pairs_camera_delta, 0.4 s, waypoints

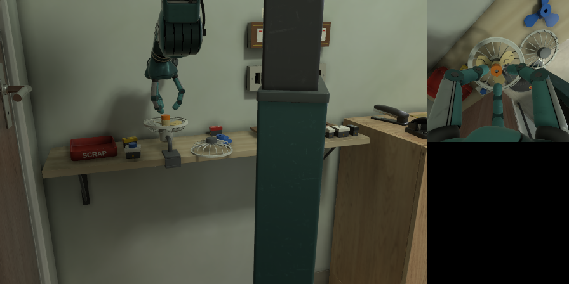R -150 -113 1182, 8 92 39, 61 27 -75, 40, tips 0 -28 152, 25 14 153, -24 14 153. Base. Camera 365, -1 -96 -28

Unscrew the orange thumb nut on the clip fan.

position x=-3 y=+23 z=+9 rotation rx=-10.9 ry=+4.4 rz=-0.6 grip=+1 thumb thumb_x=+0 thumb_y=+0 thumb_z=+0 index index_x=+0 index_y=+0 index_z=+0 middle middle_x=+0 middle_y=+0 middle_z=+0 | base forward=+0 left=+0 turn_left=+0.0
